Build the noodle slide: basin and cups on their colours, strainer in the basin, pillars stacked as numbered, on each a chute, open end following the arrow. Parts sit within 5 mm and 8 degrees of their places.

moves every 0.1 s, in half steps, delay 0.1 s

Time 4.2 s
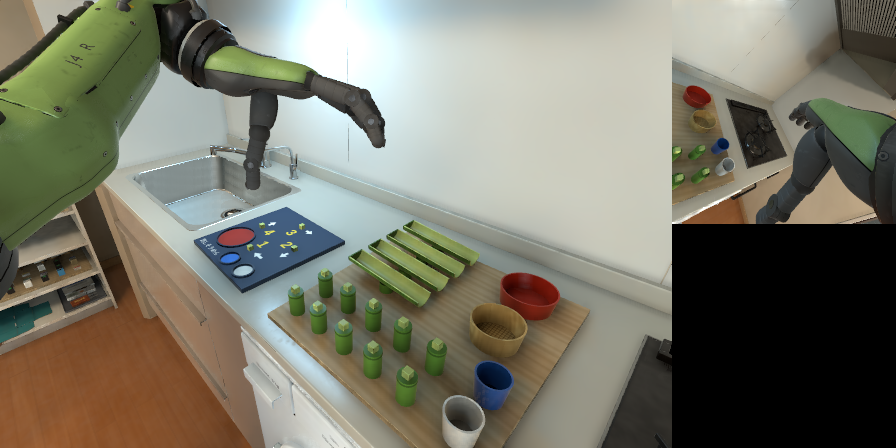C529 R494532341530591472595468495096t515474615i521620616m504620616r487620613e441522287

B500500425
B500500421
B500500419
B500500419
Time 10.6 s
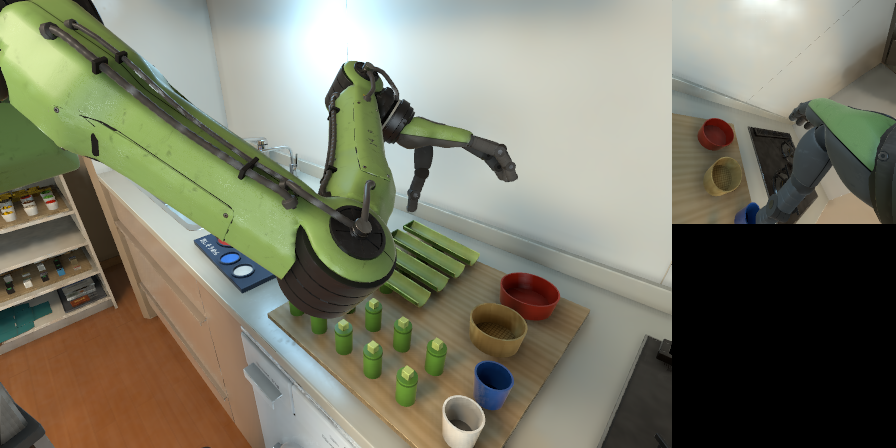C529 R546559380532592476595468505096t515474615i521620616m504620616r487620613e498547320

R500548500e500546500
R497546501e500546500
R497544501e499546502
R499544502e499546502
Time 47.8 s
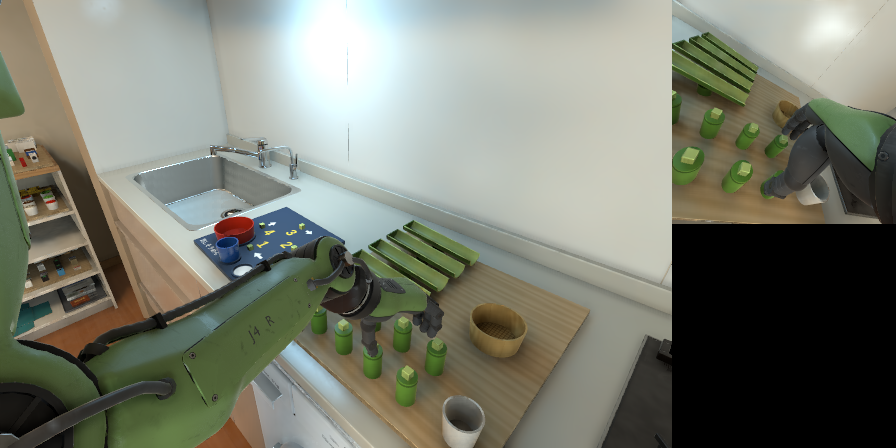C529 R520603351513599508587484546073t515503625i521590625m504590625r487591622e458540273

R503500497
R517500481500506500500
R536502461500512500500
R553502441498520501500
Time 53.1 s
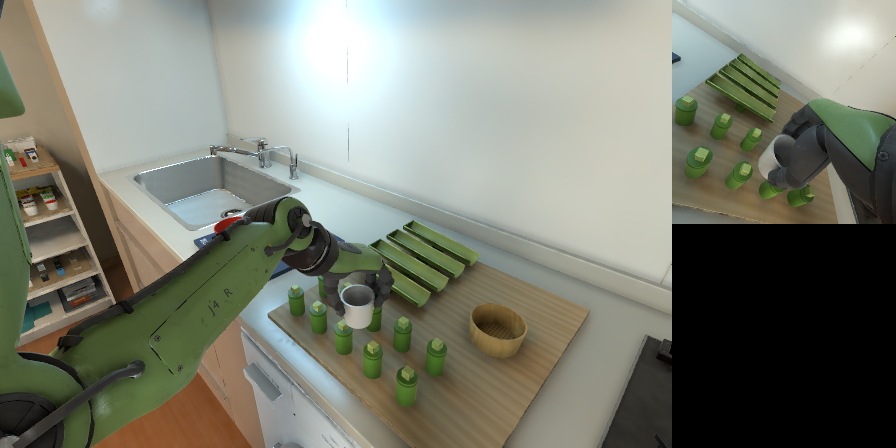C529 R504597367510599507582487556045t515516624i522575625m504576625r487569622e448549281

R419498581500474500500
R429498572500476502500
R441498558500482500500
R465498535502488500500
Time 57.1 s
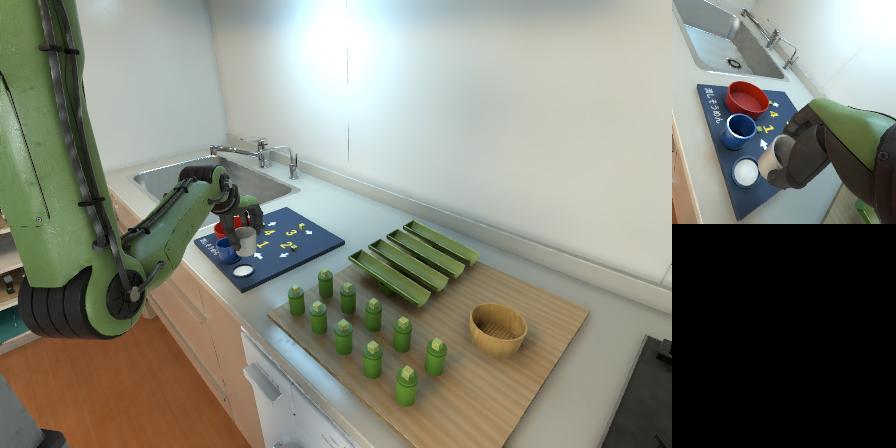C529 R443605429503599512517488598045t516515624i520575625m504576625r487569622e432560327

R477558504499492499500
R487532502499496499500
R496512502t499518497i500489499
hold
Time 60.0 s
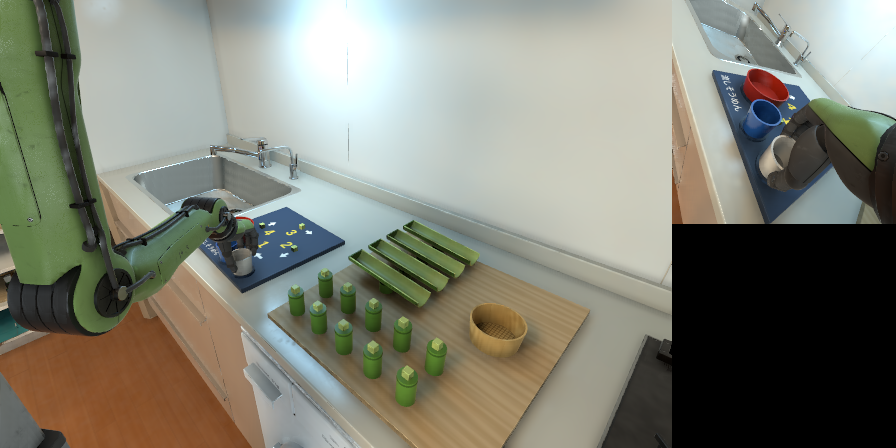C529 R439619430501599512516488598049t515513624i521576626m504577626r487570622e427561329

R503462500500504503500t500494500i500509500m500507500r500512500
R523448496500508503500t500487500i500516500m500514500r500516501
R548444493497514503500t500480500i500522500m500521500r500522500
R579452489494522503500t500477496i500523496m500524498r500524499
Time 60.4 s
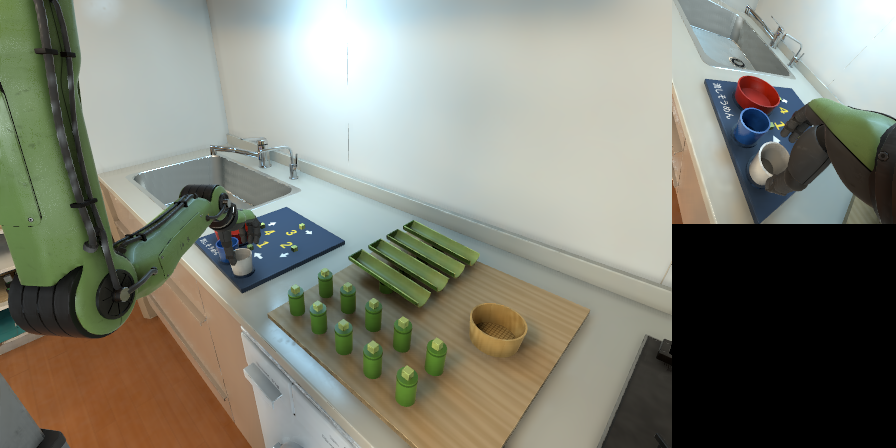C529 R441611430500599513520488597070t515504625i521589626m504588626r487584623e429561328

R600464486494528503500t501481495i500518494m500521496r501519497
R611474486493532502500i500510495r500517496
R611476486494536500500i500510495
R608474486494538500500
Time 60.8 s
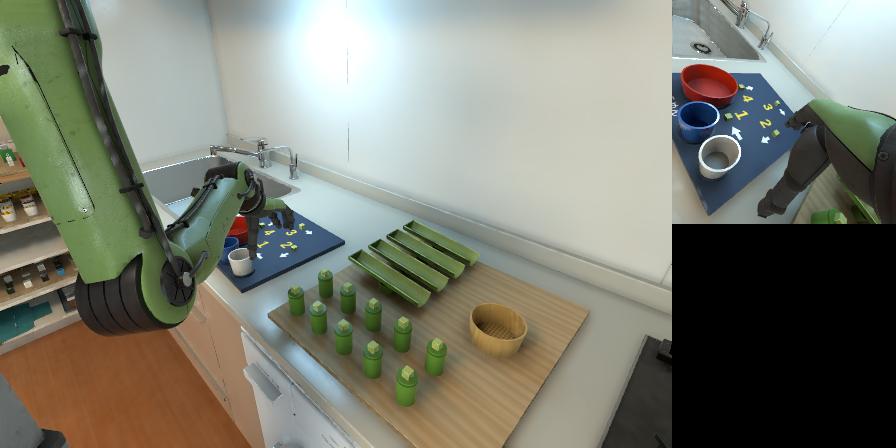C529 R461604427500600508540492592096t515482620i521608623m504612622r488610620e447558326

R607474485496538499500r500502499
R603476486496540499500
R597478487497540497500
R587480488497536497500
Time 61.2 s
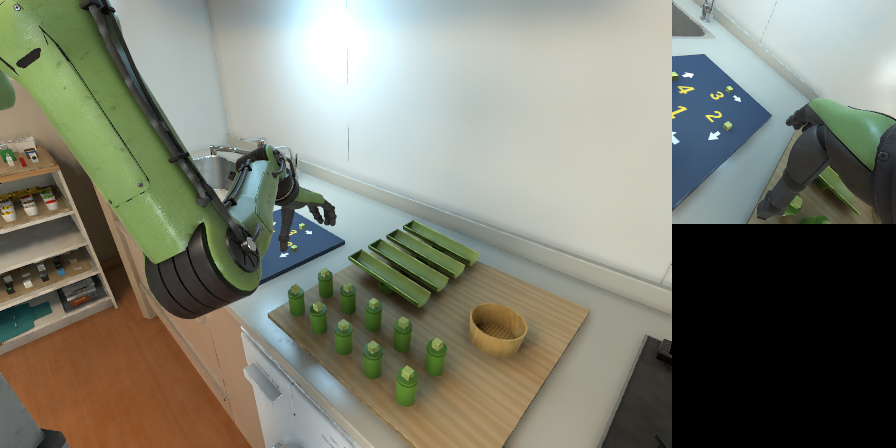C529 R482599424502600505563495577096t516481620i521611622m504613622r487613618e465552327

R572482490498530496500
R542488493500518497500
hold
R503500497500502500500
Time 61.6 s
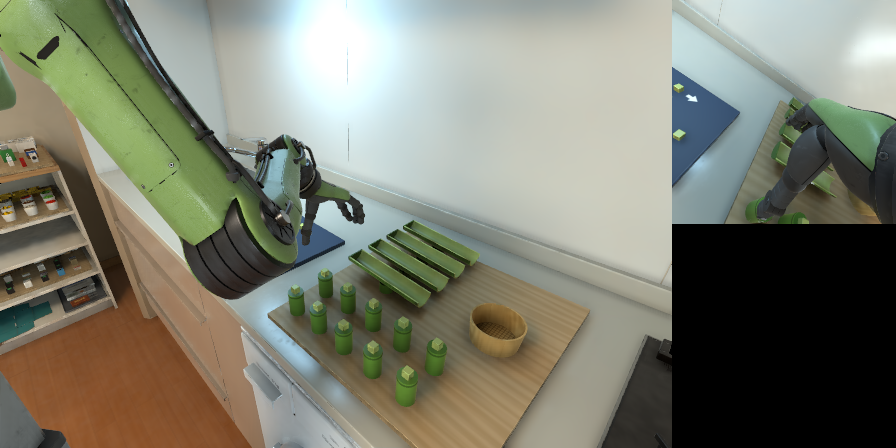C529 R494596422504600504576495565096t515481620i521611622m504613622r487613618e475548329

R500500500
hold
B500500499
B500500489
B500500472
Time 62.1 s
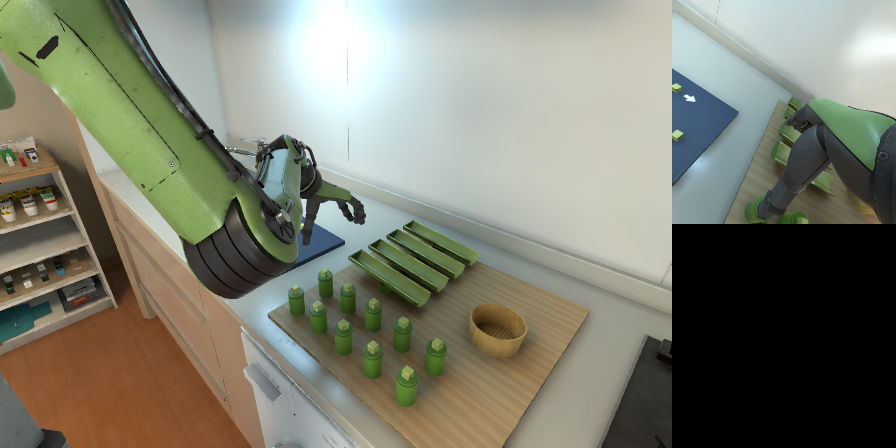C529 R495596422504600504576495565096t516481620i521611622m504613622r487613618e475547329

R500500497 B500500453
R501500496 B500500443
B500500442
B500500452
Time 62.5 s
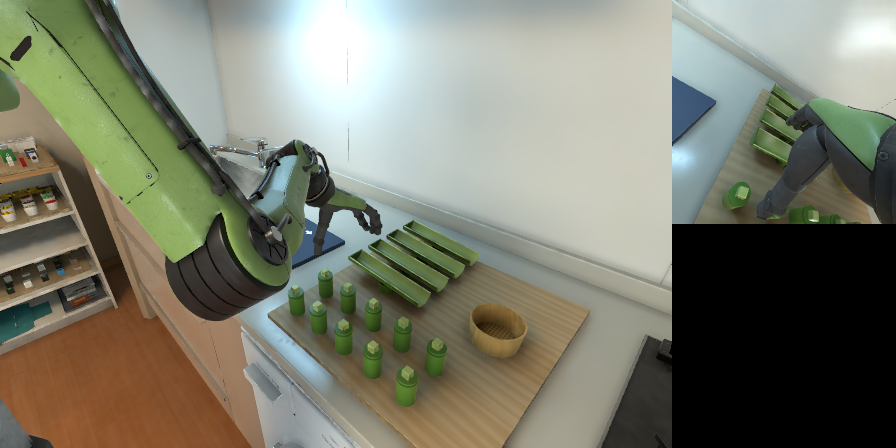C529 R504596409505600503583495556096t516481620i521611622m504613622r487613618e474547319

B500500469
hold
R500498504
hold
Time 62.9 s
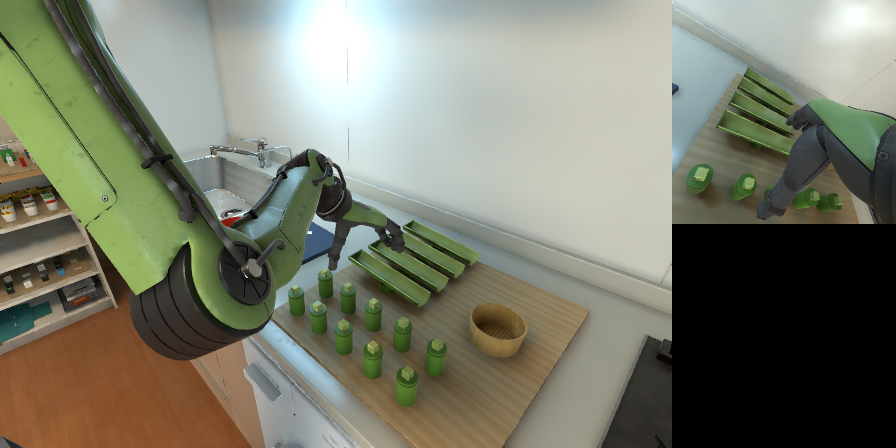C529 R511596396505600503588494547096t516481620i521611622m504613622r487613618e472547310

hold
hold
R498500499
hold
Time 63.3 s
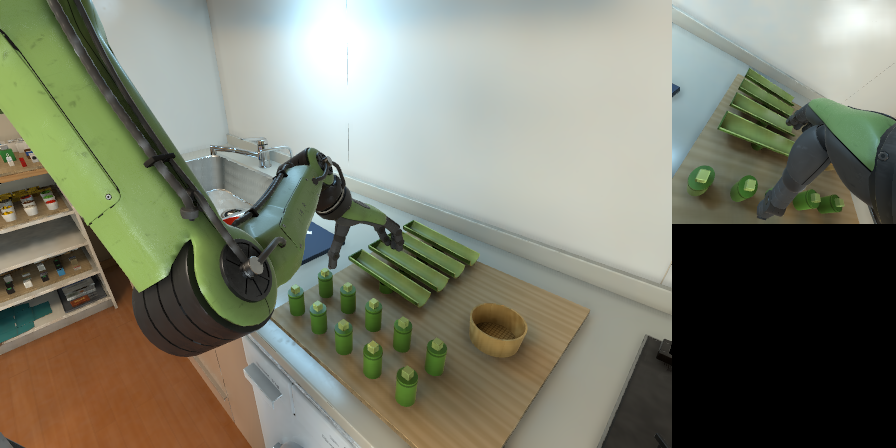C529 R510596397505600503588494547096t516481620i521611622m504613622r487613618e472547311

hold
hold
hold
R525504489500510500500
R555506479498522499500
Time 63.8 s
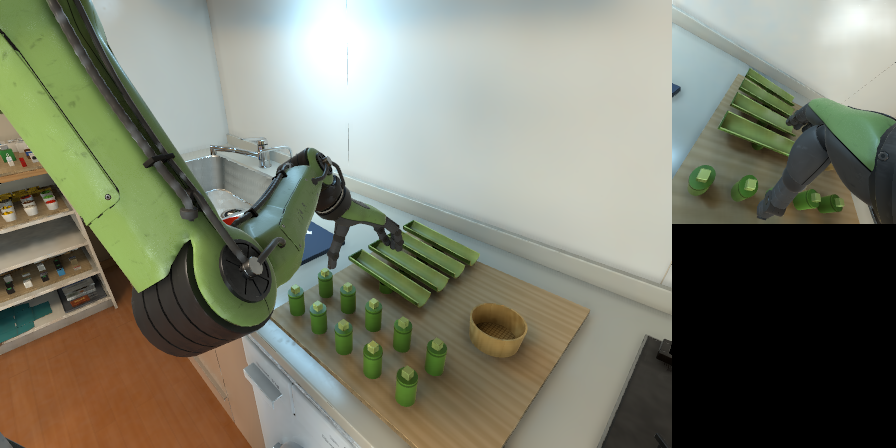C529 R510596397505600503588495547096t516481620i521611622m504613622r487613618e472547311

R579510470499532497500
R590512467499536497500
R596512464498540496500
R596510464498540496500
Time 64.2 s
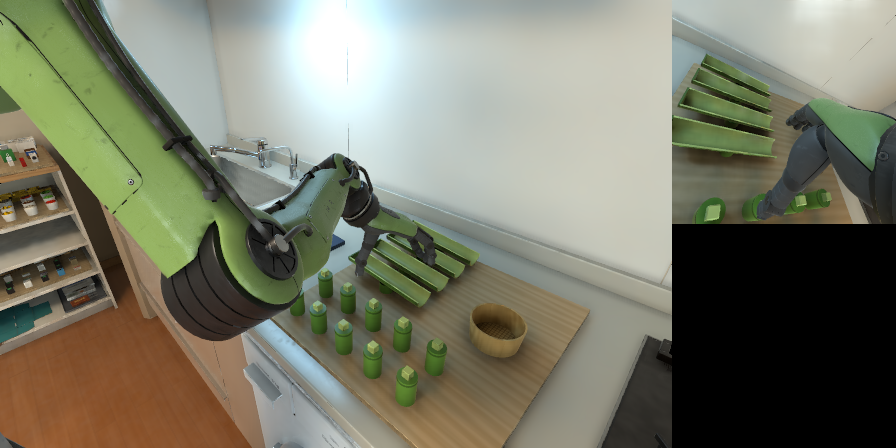C529 R526599391507600501596493526096t516481620i521611622m504613622r487613618e478544312

R597508463499540495500
R598510461499538495500
R601510460498540496500
R603510461497540498500
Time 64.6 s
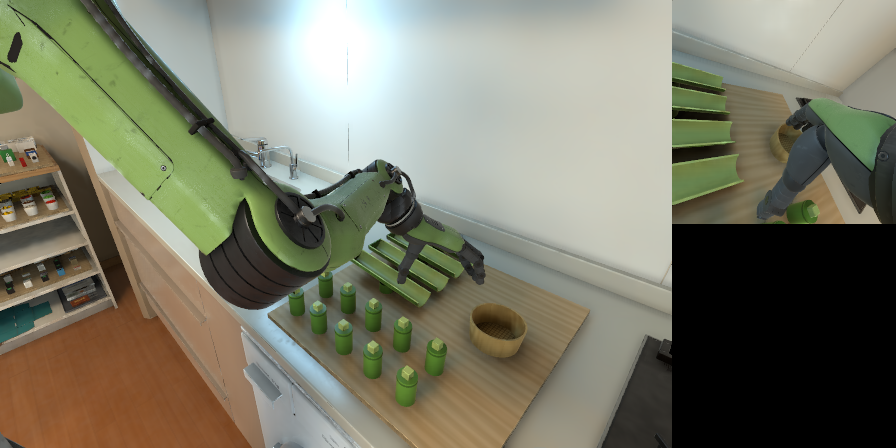C529 R547602383509600497600491498096t516481620i521611622m504613622r487613618e484542318

R604512460498538499500
R599518459500534500500
R573530467502526504500
R544538477506518506500
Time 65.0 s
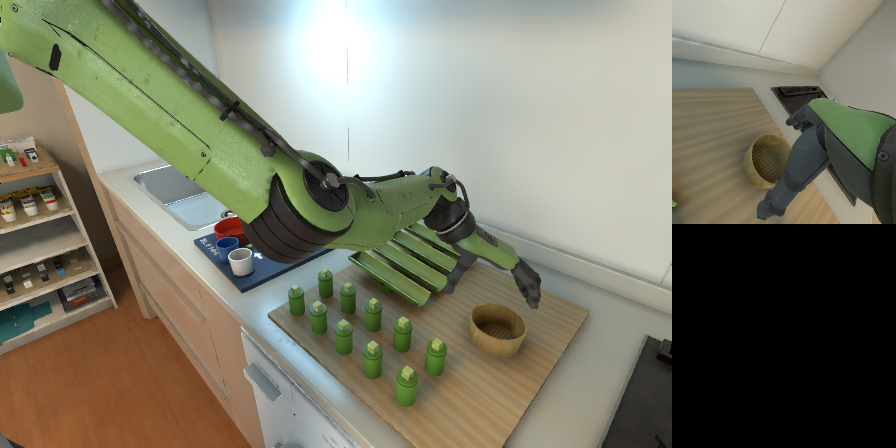C529 R567606376507600495596492472096t516481620i521611622m504613622r487613618e489539331

R516528489
hold
hold
hold
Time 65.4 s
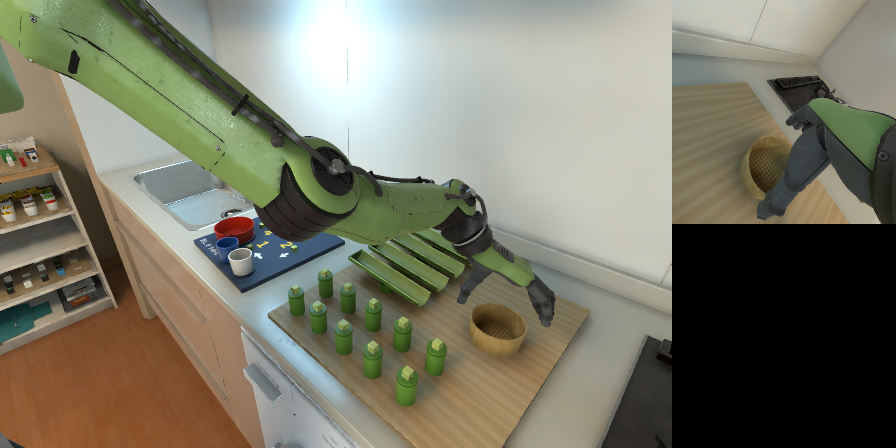C529 R571611374504600497594495467096t516481620i521611622m504613622r487613618e491538339

hold
hold
R500520500501498503500t500506503i500491503m500494503r500495503
R499538497502496504500
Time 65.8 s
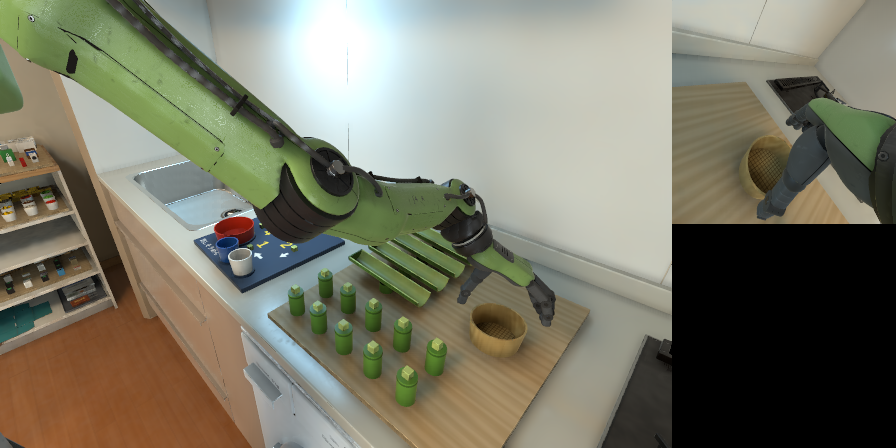C529 R571611374504600497594495467096t516481620i521610622m504613622r487613618e491538339

R498540499504494505500t500506503m500494503r500495503
R500528500t500506502i500498500m500495501r500494501
R500516500502498501500t500505502i500504499m500495501r500494501
Rt499500500i500506498m500495500
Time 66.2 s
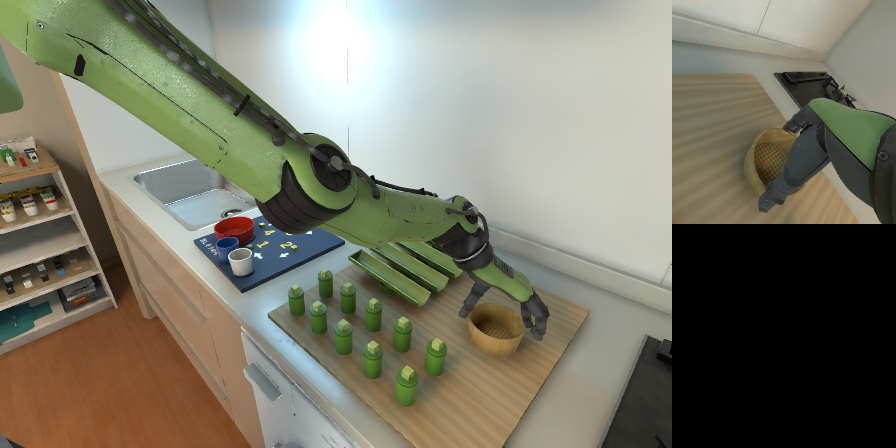C529 R571618374502600499595498470096t515488623i521598627m504605625r488606621e490538343

R498504499t500499500m500495500r500495500
Rm500496500r500495500
Rm500495500
Rm500495500r500495500
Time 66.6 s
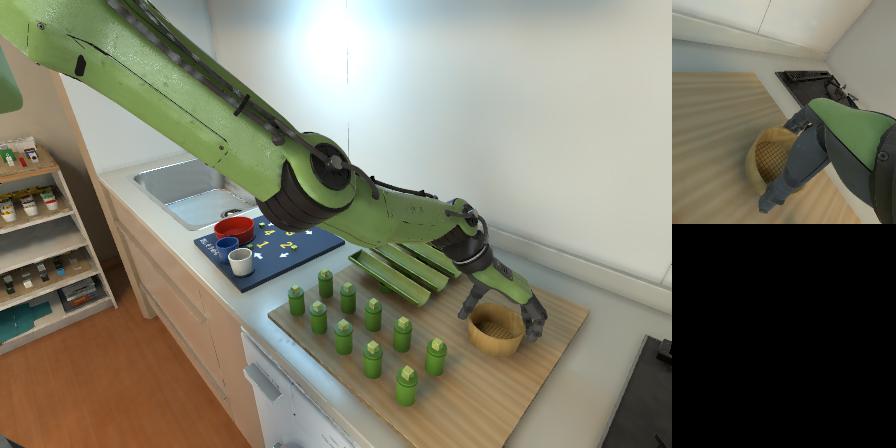C529 R570618374501600499595498470096t515487623i521601626m504599625r488599622e490538344

Rm500495500r500495500
Rm499500500r500498500
Rt500506502i500501500m499500500
Rt500511503i500499500m500499500
Rt500513503i500497501m501497500
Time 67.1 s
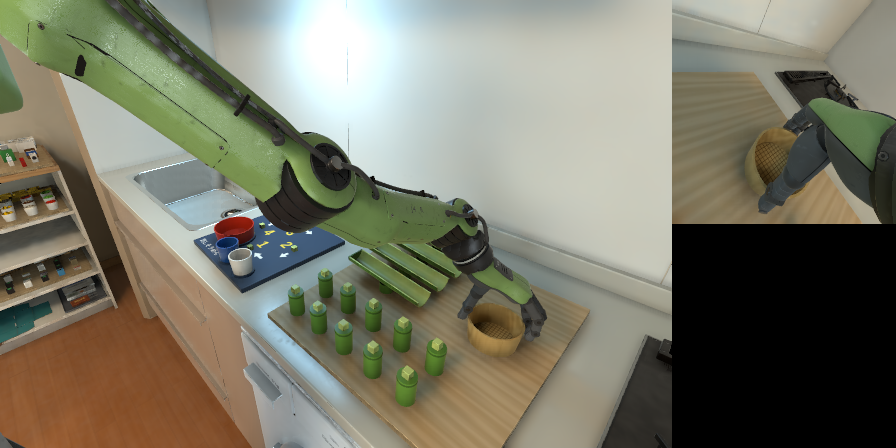C529 R570618373501600499595498470096t515487623i521600626m503597625r488595622e490538344

Rt499510502m501495500
Rt499510502i500493501m501490500r500497500
hold
hold
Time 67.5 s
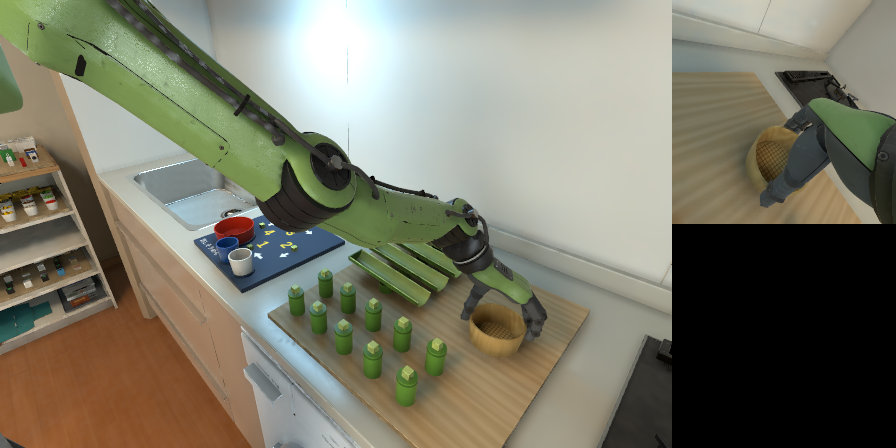C529 R570618374501600499595498470093t515492624i521600626m504598625r488595622e490538344

R500496500t500511503i500496501
R499490502
R499476502498502496500
R495462504496502495500
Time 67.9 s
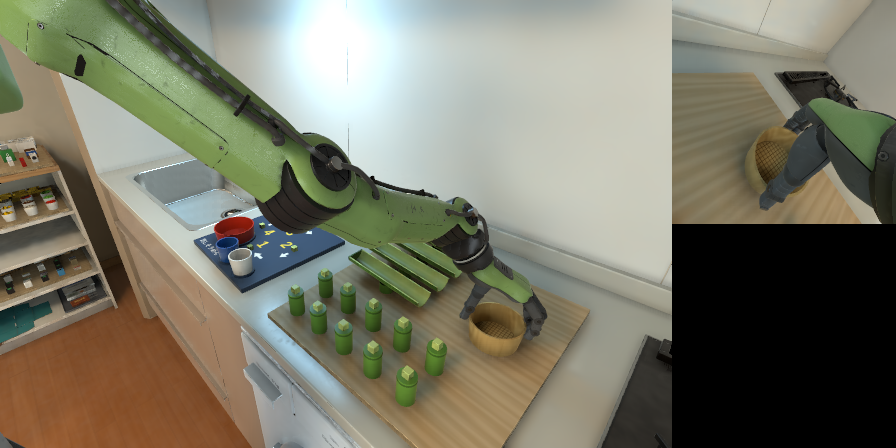C529 R571618374502600499595498470093t515490624i521598626m504597625r488593622e490538343

R482450517495502497500
R463448534497498498500
R441456551500490500500
R425468562502480501500
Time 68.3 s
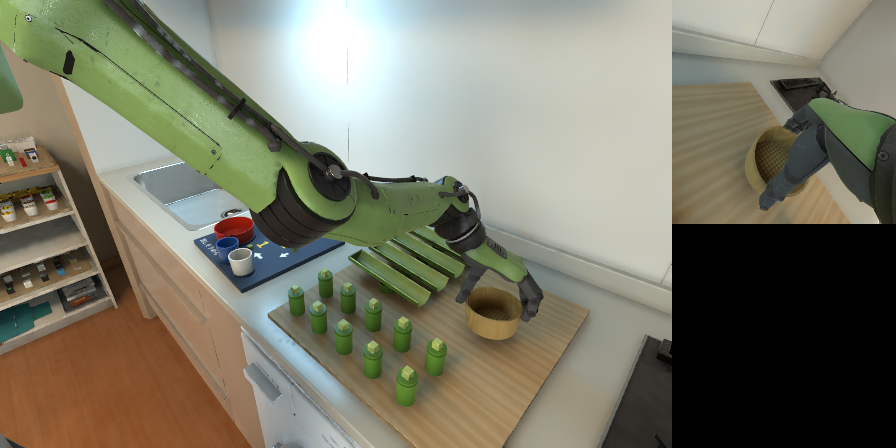C529 R567608377504600496595495469093t515490624i521598626m504597625r488593622e490539337

R418476567501470503500
R419480565501464503500
R421484565501462503500
R425484562501462503500
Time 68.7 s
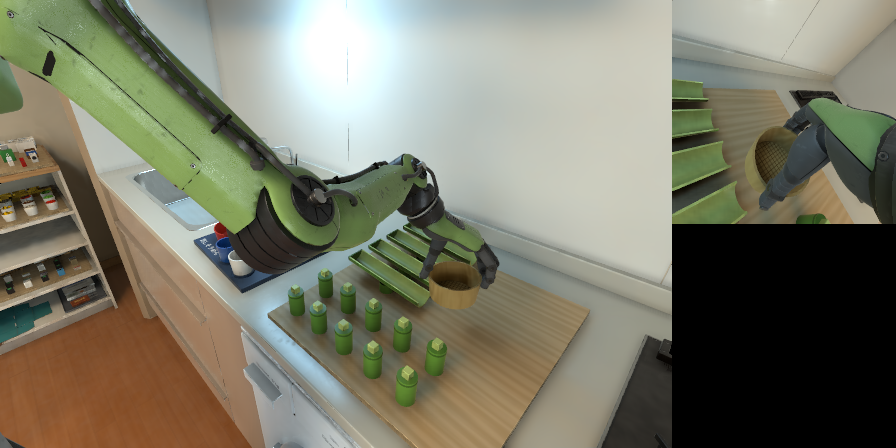C529 R551602389504600498599496488093t515490624i521598626m504597625r488593622e485543331

R425484562501462503500
R426484561502462501500
R425484562502462501500
R426482561502462501500
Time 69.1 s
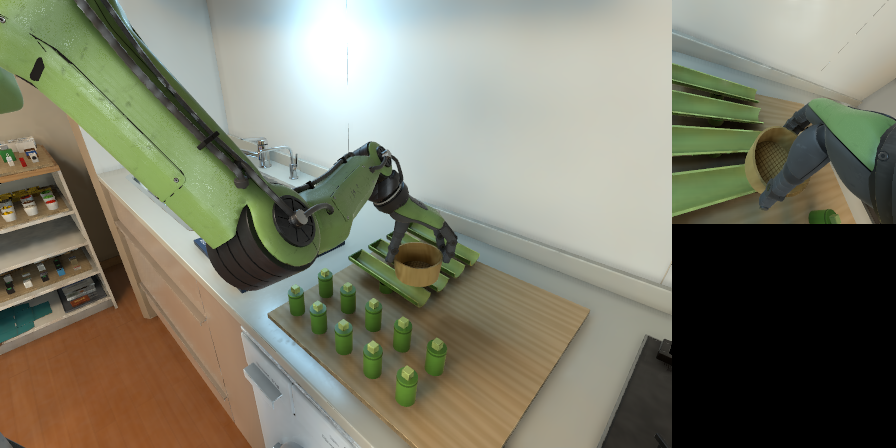C529 R536599402503600499599497515093t515490624i521598626m504597625r488593622e480547330

R431484557501466503500
R442488547502472501500
R466494529500484500500
R487498511500494500500
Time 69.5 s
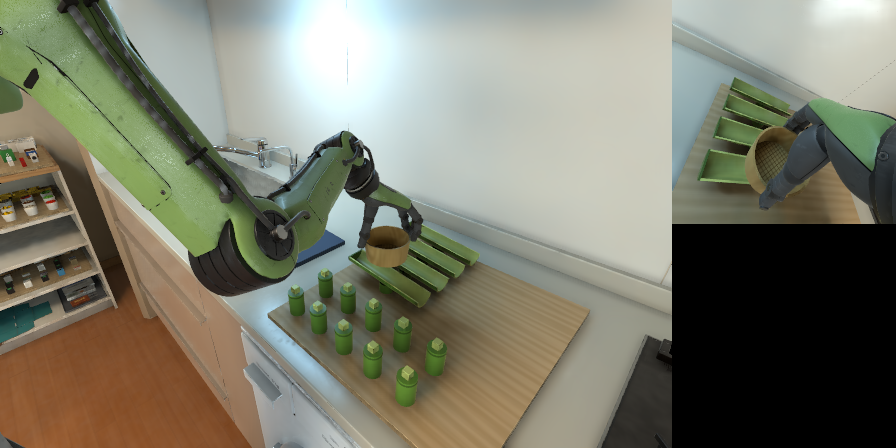C529 R523595413502600500592498538093t515490624i521598626m504597625r488593622e474551332

hold
hold
hold
hold
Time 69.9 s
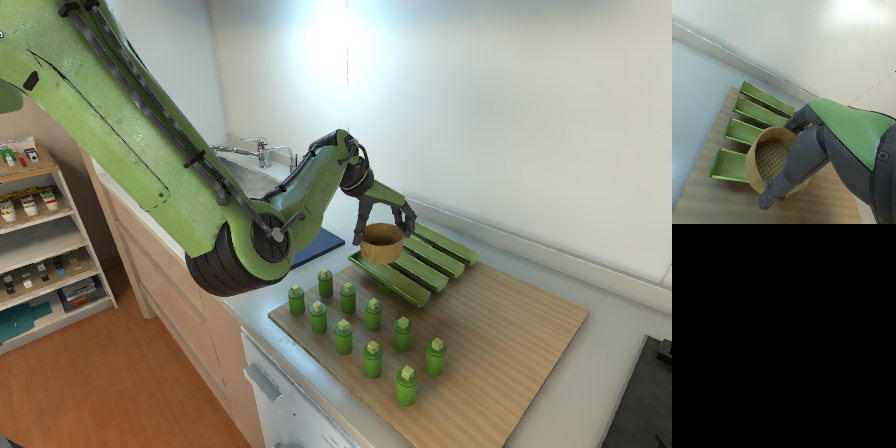C529 R521595414502600501591498541093t515490624i521598626m504597625r488593622e473551333

hold
hold
R500502500
hold
R497500501500500500500
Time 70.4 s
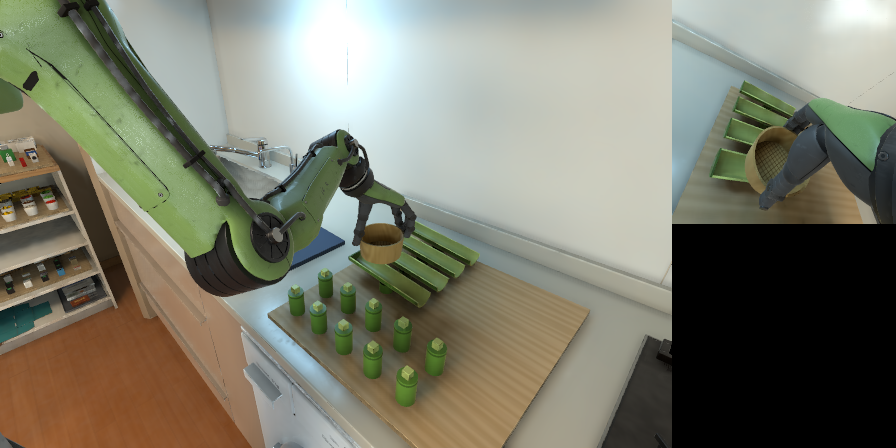C529 R521595414502600501591498541093t515490624i521598626m504597625r488593622e473551333

hold
B499500505
Rt500511502i499497500m500492500 B497500518
B494500537
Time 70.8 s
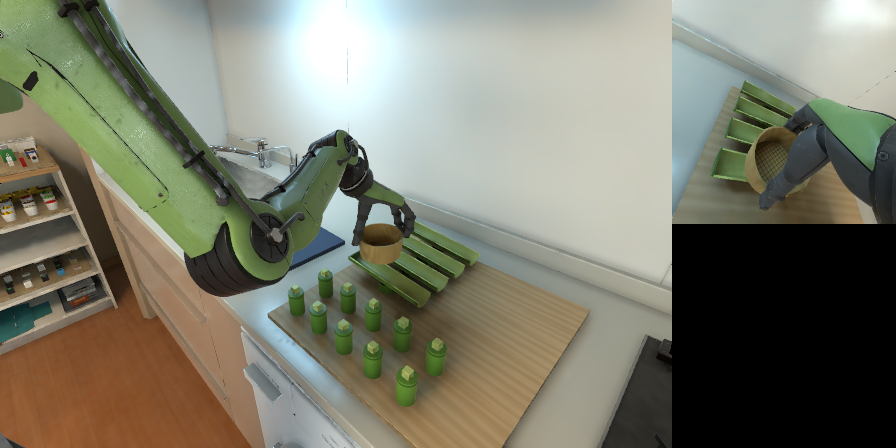C529 R521595414502600501591498541093t515490624i521598626m504597625r488593622e473551333

R499498502 B491500554
R498498503 B489499564
B489499564
B491499557
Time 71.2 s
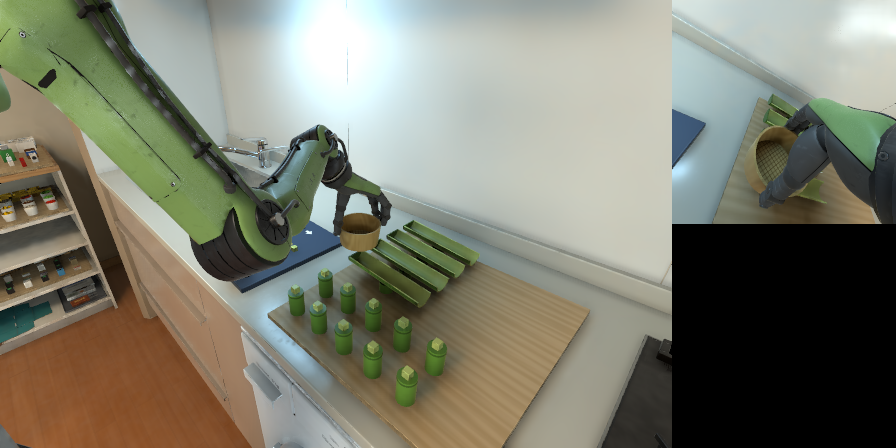C529 R508595429502600501585498553091t516491624i520597626m504597625r488593622e471551342

B493500541
B496500523
R501500499
hold
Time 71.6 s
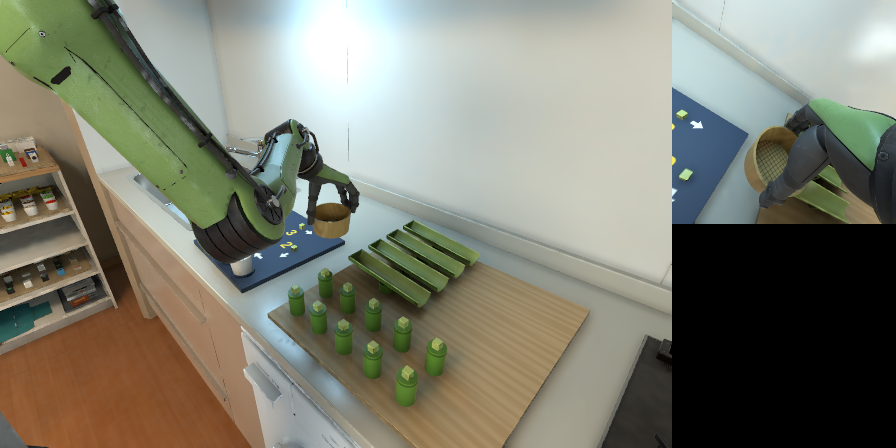C529 R494595441502600501577498564091t516491624i520597626m504597625r488593622e469551350

hold
R500500500
Rt498509502i500497501m501492500
hold
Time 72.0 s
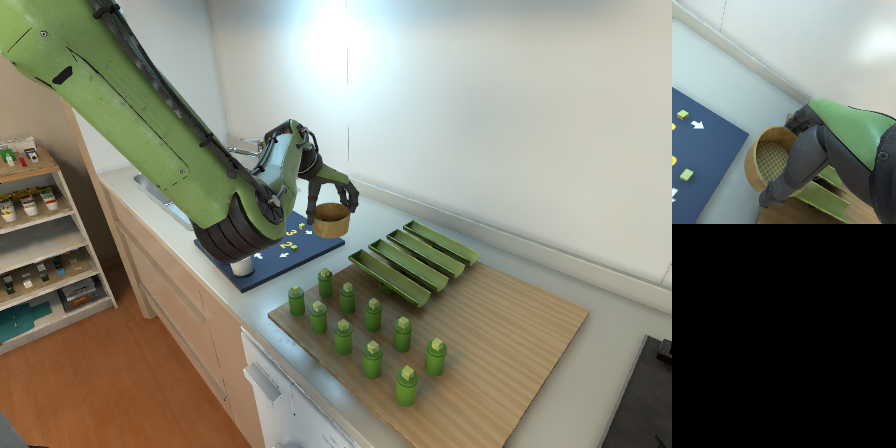C529 R494595441502600501577498563091t516491624i520597626m504597625r488593622e469551350

hold
R496500501500498500500
R474500511500488500500
R450502523500476500500
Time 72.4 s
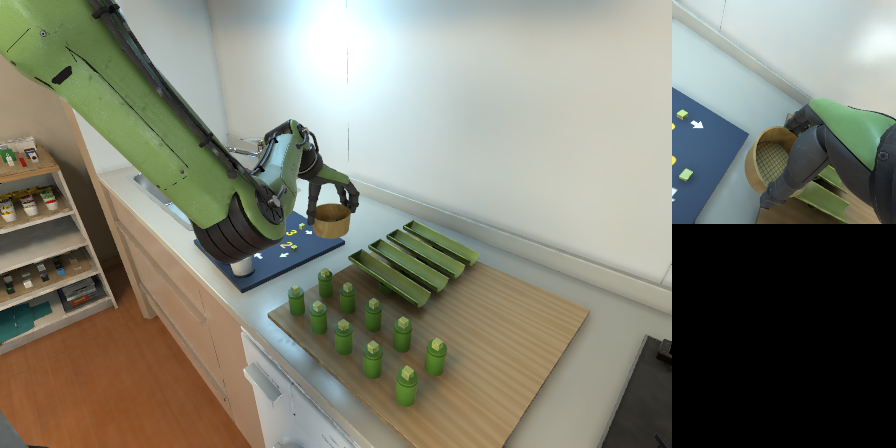C529 R494595441502600501577498564092t515490623i521597626m504596625r488593622e469551350

R429502532500468500500
R414504538500464500500
R409504541499462501500t500510503
R406504543499460499500
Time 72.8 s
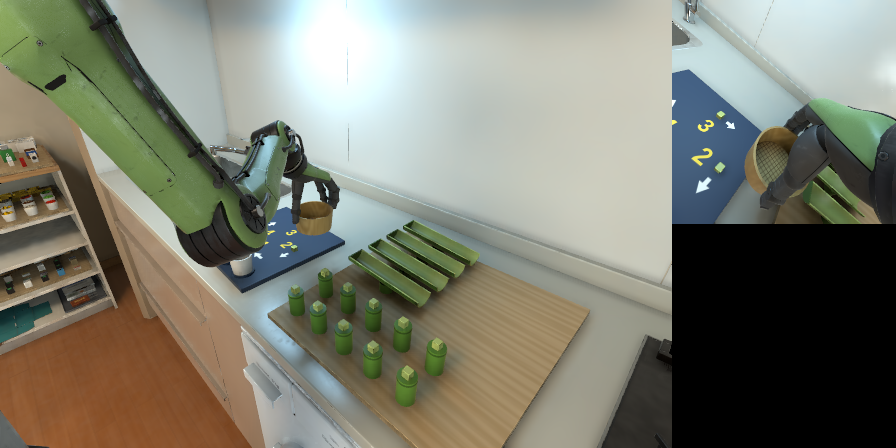C529 R481596447502600501562498578092t515490623i521597626m504596625r488593622e461555353

R403504543500460500500
R400506543500462500500
R397504546500462500500
R396506545499462499500
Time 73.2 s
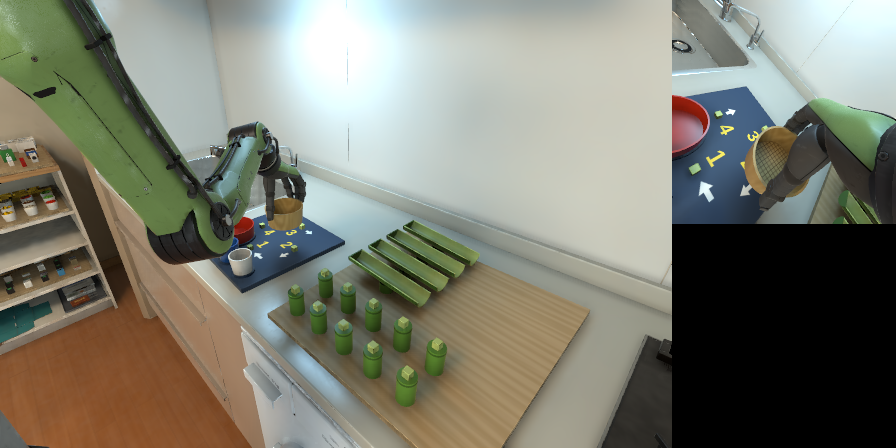C529 R462597455502600501538498592093t515489623i521597626m504596625r488593622e447558359

R394506546499462499500
R394506546500462500500
R396506545500464500500
R402512542500468500500
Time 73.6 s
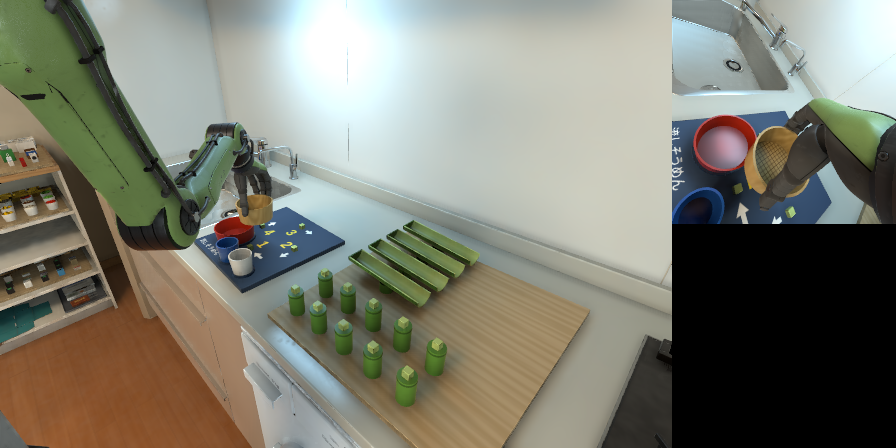C529 R441598465503600501512499599093t515489623i521597626m504596625r488593622e433558368

R426528532501476499500
R453540517501484499500
R479530507
R493512501500498500500
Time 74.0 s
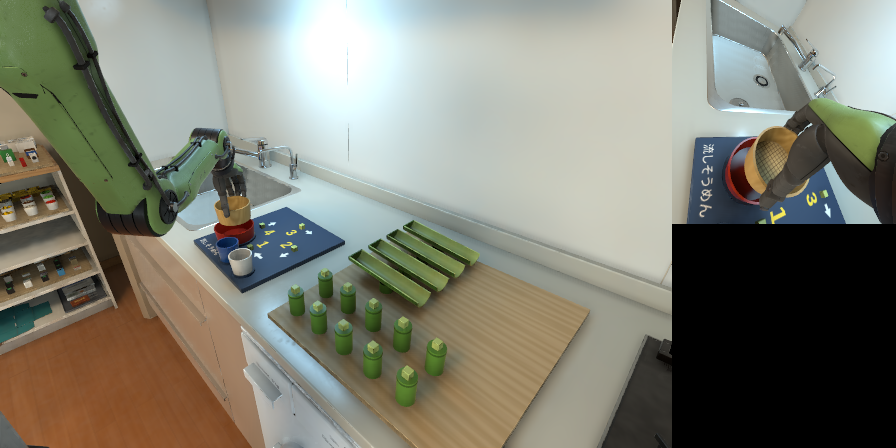C529 R425603472504600502493499600093t515489624i521597626m504596625r488593622e424556374

hold
hold
hold
hold
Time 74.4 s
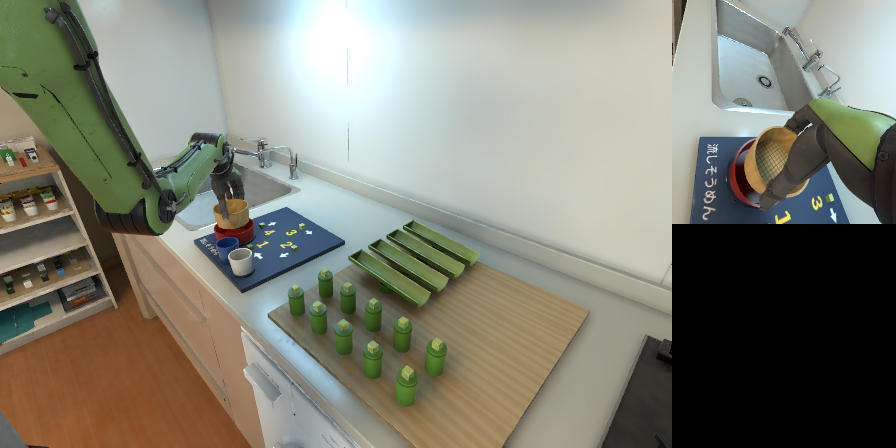C529 R424605472504600502492499600093t515489624i521597626m504596625r488593622e423556374

R501498499t501511503
hold
hold
hold
R500514500497500500500
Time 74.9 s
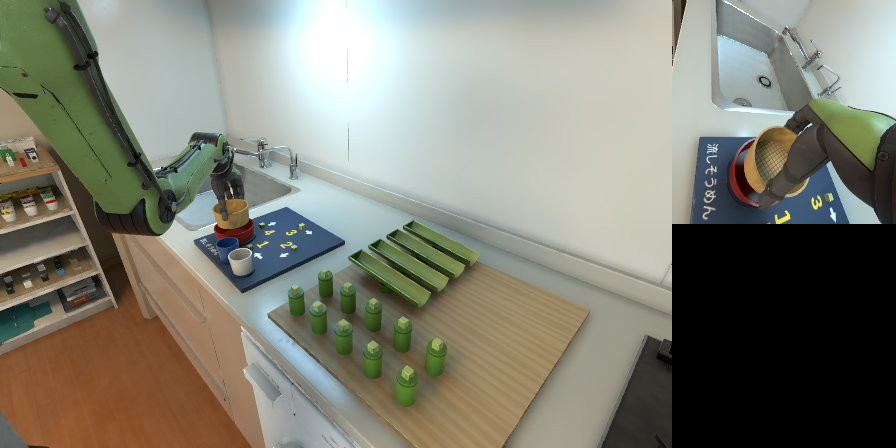C529 R424605472504600502492499600093t516489624i521597626m504596625r488593622e423556374

R501530501
R501542501t498510503
R500544500500502500500
R500536500
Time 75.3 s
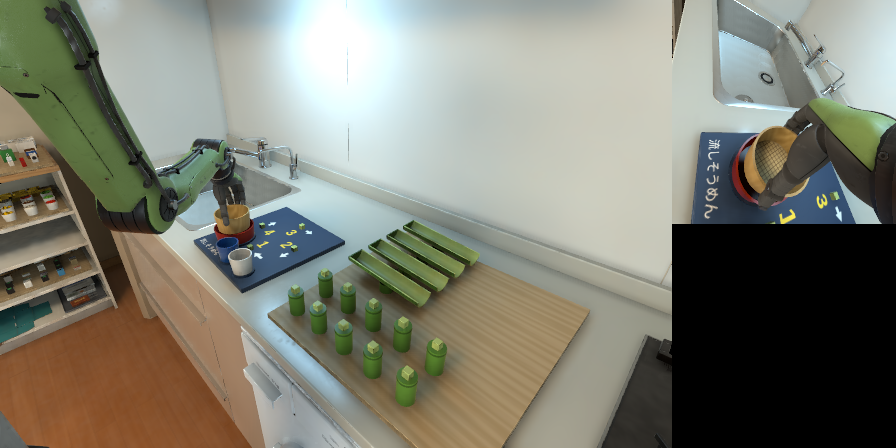C529 R425610472504600500493500600093t516489623i521597626m504596625r488593622e424556375

R500524500
R499514501
R499508501
R500504500
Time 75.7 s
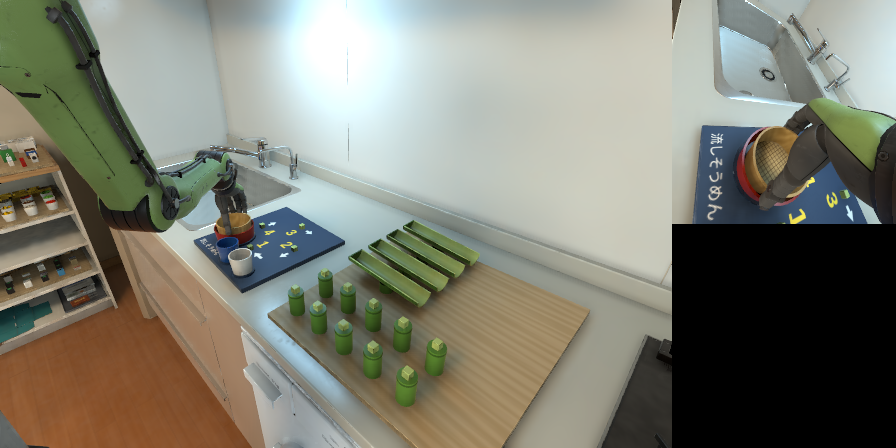C529 R425616472504600500493500600092t515490624i521597626m504596625r488593622e424556376

hold
Rt500511503m500494501
hold
Rt500508502i499498500m500495500
Rt500503501i500499500m500498500
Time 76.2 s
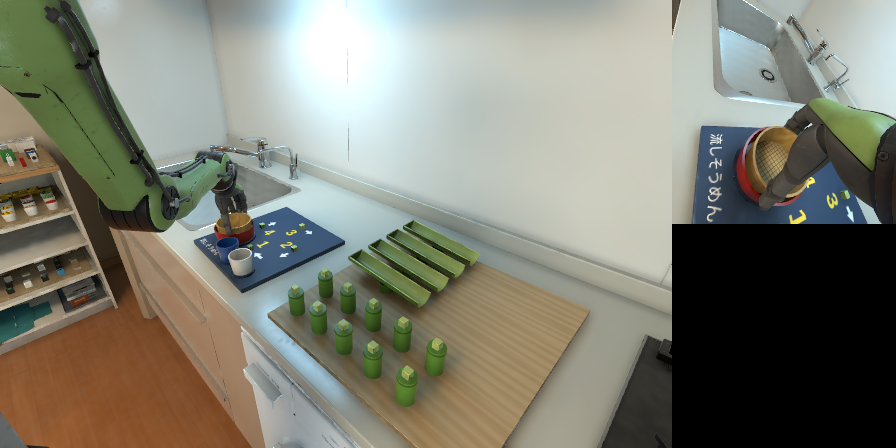C529 R425616472504600501493499600093t515490624i521597626m504597626r488593622e424556376

R499502499t500499500i500501500m501500500r500501500
R499500499t500498499i500502500m500502500r500503500
R500498500t499497498i500503500m500503500r500504500
R500486500t499496497i500504499m500504500r500505500
